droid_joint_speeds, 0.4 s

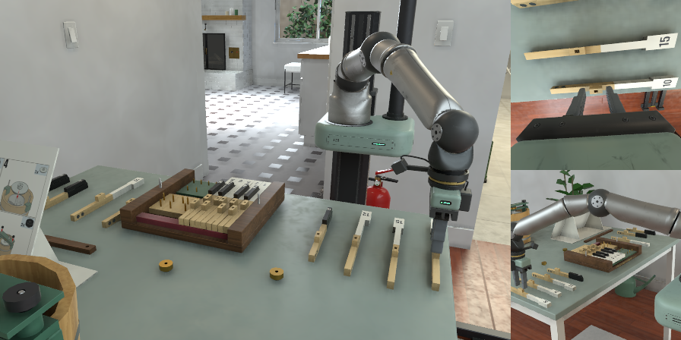R joints -16 69 19 46 -19 66 -58, 694 279 49, 0 1 -100, -100 2 0, 38. Torso joints 492. Base. Camera 1496 198 464, -88 -33 -34, -35 94 0

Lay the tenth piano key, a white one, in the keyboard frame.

[-0.01, 0.07, -0.01, -0.02, -0.01, -0.04, 0.00, 0.65, 0.000, 0.000, 0.000, 0.000]
